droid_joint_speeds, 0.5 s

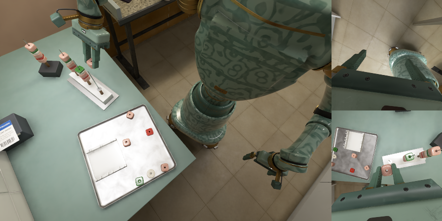R joints 82 99 -62 131 107 -87 -115, 422 -428 980, 43 -3 -90, -8 -100 -1, 28. L joints -9 34 -4 124 71 -120 62, 305 323 674, 0 0 -100, 0 -100 0, 110. Torso joints 247. Base. Camera 606 -28 1413, -37 -19 -91, -54 84 5

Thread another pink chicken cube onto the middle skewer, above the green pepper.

[0.15, 0.10, -0.18, -0.14, 0.03, 0.09, -0.26, 0.80, 0.00, 0.00, 0.00, -0.01, -0.01, 0.01, -0.01, 0.00, 0.002, 0.000, 0.000, 0.000]
